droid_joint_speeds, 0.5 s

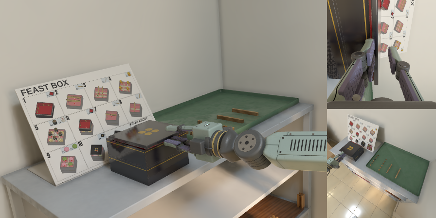R joints -108 88 100 101 -40 9 -136, 739 432 124, 100 1 -5, 5 1 100, 23. Torso joints 619. Base. Camera 83 1056 458, 71 -65 -28, -69 -72 -10

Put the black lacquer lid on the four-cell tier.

[0.06, -0.01, -0.01, -0.05, -0.01, -0.01, 0.00, 0.81, 0.000, 0.000, 0.000, 0.000]
